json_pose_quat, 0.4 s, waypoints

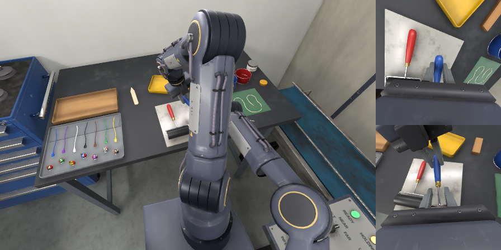R 136 546 95, -24 66 -71, 94 34 0, 30. L 102 638 92, 26 5 -96, 90 34 26, 20. Camera -13 76 671, 13 58 -81, 98 -22 0
{"right": {"position": [0.136, 0.546, 0.095], "rotation": [0.311, -0.533, -0.756, -0.218], "gripper": 0.030}, "left": {"position": [0.102, 0.638, 0.092], "rotation": [0.095, 0.567, 0.812, 0.096], "gripper": 0.020}}

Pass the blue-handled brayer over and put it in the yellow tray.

{"right": {"position": [0.148, 0.507, 0.142], "rotation": [0.311, -0.533, -0.756, -0.219]}, "left": {"position": [0.095, 0.654, 0.092], "rotation": [0.092, 0.541, 0.830, 0.099], "gripper": 0.000}}
